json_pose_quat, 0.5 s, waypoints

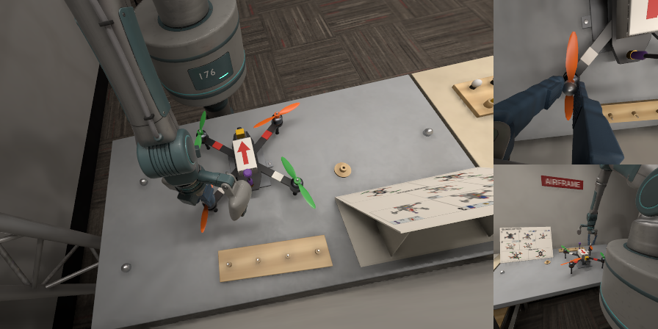R 543 -185 120, -1 0 -100, 68 74 -1, 21. Base. Camera 790 -118 684, -45 10 -89, 45 89 -12
{"arm": {"position": [0.543, -0.185, 0.120], "rotation": [0.003, -0.364, -0.931, 0.002], "gripper": 0.021}, "base": [0.000, 0.000, 0.000]}

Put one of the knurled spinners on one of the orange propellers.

{"arm": {"position": [0.546, -0.196, 0.119], "rotation": [-0.003, -0.824, -0.566, -0.001], "gripper": 0.001}}
